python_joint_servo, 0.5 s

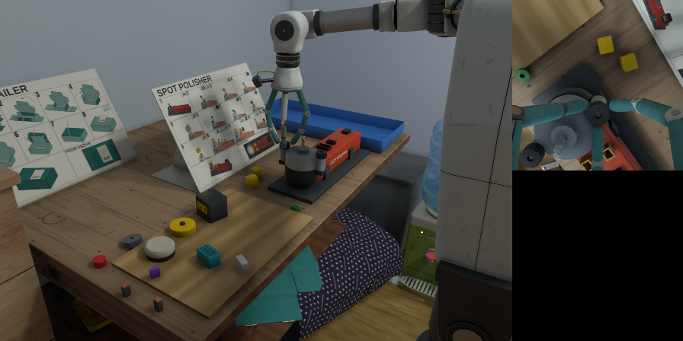R joints 92 67 -98 81 -89 81 -103, 551 -429 875, 0 0 -100, 45 -89 0, 34, tips 0 -23 199, 20 12 200, -21 12 200. Torso joints 341. Base. Camera -3 468 1297, 53 -73 -44, -81 -59 0
arm.servo_j([1.600, 1.162, -1.705, 1.408, -1.557, 1.421, -1.791])
arm.gripper.move(0.034)
arm.move_thumb(0.000, -0.023, 0.199)
arm.move_index(0.020, 0.012, 0.200)
arm.move_middle(-0.021, 0.012, 0.200)
torso.move(0.341)
base.move(0.000, 0.000, 0.000)

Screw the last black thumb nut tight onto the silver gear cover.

arm.servo_j([1.599, 1.157, -1.713, 1.400, -1.553, 1.417, -2.797])
arm.gripper.move(0.024)
arm.move_thumb(0.000, -0.018, 0.199)
arm.move_index(0.015, 0.009, 0.200)
arm.move_middle(-0.016, 0.009, 0.200)
